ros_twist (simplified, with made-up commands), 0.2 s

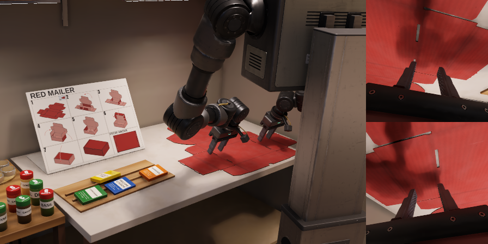R 586 -189 30, 39 15 -91, -37 93 0, 46. L 476 86 42, 39 16 -91, -37 93 1, 46. Base. Camera -1029 741 741, 89 -30 -34, -31 -95 5

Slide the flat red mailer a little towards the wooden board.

right_twist: {linear: {x: 0.001, y: -0.001, z: -0.039}, angular: {x: 0.00, y: 0.00, z: 0.00}}
right_gripper: {position: 0.046}
left_twist: {linear: {x: -0.003, y: 0.000, z: -0.086}, angular: {x: 0.00, y: 0.00, z: 0.00}}
left_gripper: {position: 0.046}
cmd_vel: {linear: {x: 0.000, y: 0.000}, angular: {z: 0.00}}
